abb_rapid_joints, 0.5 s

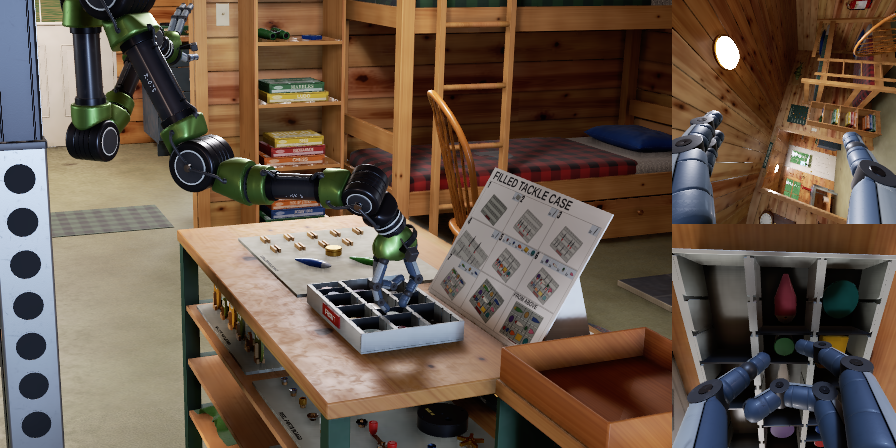R joints 43 23 70 30 -68 125, 527 -578 57, -3 -2 -100, -99 -11 3, 6, tips 0 -24 145, 12 21 147, -12 -22 98. L joints 48 -6 143 0 -70 0, 410 586 478, 64 71 29, 19 22 -96, 126, tips 0 75 145, 12 -74 147, -12 -74 147. Torso joints 731. Base. Camera -249 -2288 718, 35 90 -26, 93 -36 1
T_ROB_R: MoveAbsJ [43.3,22.9,70.1,29.9,-68.4,125.1], vmax, fine, tool0;
T_ROB_R: g_MoveTo 6.2;
T_ROB_R: Set_thumb [0.0,-23.7,144.8];
T_ROB_R: Set_index [11.5,20.8,146.9];
T_ROB_R: Set_middle [-11.5,-21.7,97.8];
T_ROB_L: MoveAbsJ [48.4,-6.5,143.4,0.4,-69.9,-0.3], vmax, fine, tool0;
T_ROB_L: g_MoveTo 126.1;
T_ROB_L: Set_thumb [0.0,75.2,145.4];
T_ROB_L: Set_index [11.5,-74.0,146.6];
T_ROB_L: Set_middle [-11.5,-74.0,146.6];
Set_torso [731.3];
Set_base [0.0,0.0,0.0];

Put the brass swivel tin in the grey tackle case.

T_ROB_R: MoveAbsJ [36.7,17.4,81.9,33.2,-79.5,119.0], vmax, fine, tool0;
T_ROB_R: g_MoveTo 5.3;
T_ROB_R: Set_thumb [0.0,-22.7,145.8];
T_ROB_R: Set_index [11.5,20.6,147.0];
T_ROB_R: Set_middle [-11.5,-21.5,98.1];
T_ROB_L: Set_index [11.5,-74.1,146.5];
T_ROB_L: Set_middle [-11.5,-74.1,146.5];
Set_base [0.0,0.1,0.0];
